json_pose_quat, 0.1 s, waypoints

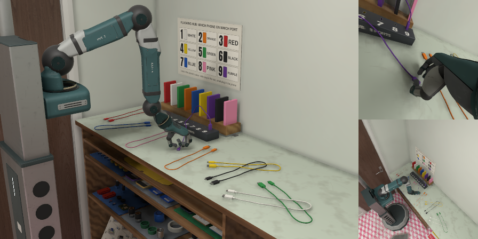R 507 -144 8, 9 15 -98, 83 -56 -1, 8, tips 18 30 107, 18 63 108, 6 43 74. Base. Camera -550 -1573 732, 56 76 -32, 80 -60 -1
{"arm": {"position": [0.507, -0.144, 0.008], "rotation": [0.047, -0.881, -0.465, -0.076], "gripper": 0.008, "thumb": [0.018, 0.030, 0.107], "index": [0.018, 0.063, 0.108], "middle": [0.006, 0.043, 0.074]}, "base": [0.000, 0.000, 0.000]}

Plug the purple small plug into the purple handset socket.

{"arm": {"position": [0.508, -0.143, 0.000], "rotation": [0.053, -0.886, -0.452, -0.083], "thumb": [0.018, 0.029, 0.106], "middle": [0.006, 0.043, 0.075]}, "base": [0.000, 0.000, 0.001]}
